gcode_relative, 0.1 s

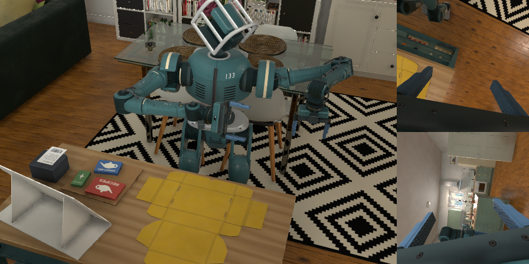R 471 150 382, 32 94 8, 33 -3 -94, 110. L 300 406 249, 0 0 -100, 0 100 0, 110. Base. Camera 1765 191 1252, -81 -13 -58, -17 99 1

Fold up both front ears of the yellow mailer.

T1 G91 G1 X18.7 Y-18.0 Z-15.2 A3.8 B13.0 C-5.4 S110.0
